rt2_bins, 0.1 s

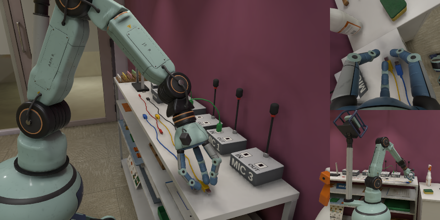R 363 -343 48, 15 -54 -83, -50 68 -53, 28, tips 0 -22 146, 19 11 147, -19 11 146. Base. Camera 113 -781 424, 29 89 -35, 95 -31 0

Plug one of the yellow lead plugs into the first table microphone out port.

0 127 126 128 132 132 131 205 128 128 128 128 128 128 128 128 128 128 128 128
